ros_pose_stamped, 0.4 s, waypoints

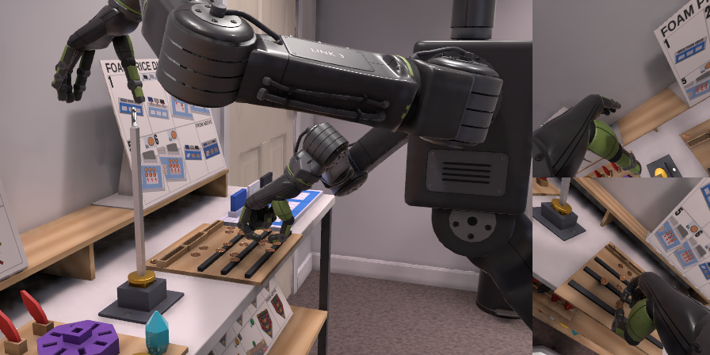R 361 2 36, 2 0 -100, 100 3 2, 5, tips 18 32 106, 18 60 108, 7 44 65, -10 41 59, -21 40 53. L 563 192 324, 0 0 -100, -100 0 0, 96, tips 15 12 123, 21 -106 124, 4 -106 125, -13 -107 122, -28 -104 102. Base. Camera 45 958 395, 30 -93 -22, -95 -31 1
right_pose: {position: {x: 0.3608, y: 0.0022, z: 0.0358}, orientation: {x: 0.696, y: 0.718, z: 0.008, w: 0.008}}
right_gripper: {position: 0.0047}
right_thumb: {thumb_x: 0.0178, thumb_y: 0.0321, thumb_z: 0.1065}
right_index: {index_x: 0.0182, index_y: 0.0600, index_z: 0.1084}
right_middle: {middle_x: 0.0067, middle_y: 0.0436, middle_z: 0.0654}
right_ring: {ring_x: -0.0099, ring_y: 0.0407, ring_z: 0.0587}
right_little: {little_x: -0.0211, little_y: 0.0399, little_z: 0.0530}
left_pose: {position: {x: 0.5628, y: 0.1921, z: 0.3239}, orientation: {x: 0.708, y: -0.707, z: 0.000, w: 0.002}}
left_gripper: {position: 0.0960}
left_thumb: {thumb_x: 0.0150, thumb_y: 0.0120, thumb_z: 0.1231}
left_index: {index_x: 0.0211, index_y: -0.1056, index_z: 0.1242}
left_middle: {middle_x: 0.0040, middle_y: -0.1062, middle_z: 0.1253}
left_ring: {ring_x: -0.0126, ring_y: -0.1069, ring_z: 0.1215}
left_little: {little_x: -0.0282, little_y: -0.1044, little_z: 0.1022}
base: {forward: 0.0000, left: 0.0000, turn_left: 0.000}

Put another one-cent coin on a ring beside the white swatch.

right_pose: {position: {x: 0.3730, y: -0.0958, z: 0.0442}, orientation: {x: 0.627, y: 0.779, z: 0.004, w: 0.007}}
right_gripper: {position: 0.0000}
right_thumb: {thumb_x: 0.0183, thumb_y: 0.0350, thumb_z: 0.1052}
right_index: {index_x: 0.0191, index_y: 0.0548, index_z: 0.1058}
right_middle: {middle_x: 0.0067, middle_y: 0.0446, middle_z: 0.0640}
right_ring: {ring_x: -0.0099, ring_y: 0.0417, ring_z: 0.0578}
right_little: {little_x: -0.0211, little_y: 0.0409, little_z: 0.0520}
left_pose: {position: {x: 0.5628, y: 0.1906, z: 0.3243}, orientation: {x: 0.708, y: -0.707, z: -0.001, w: 0.001}}
base: {forward: -0.0001, left: 0.0002, turn_left: 0.000}
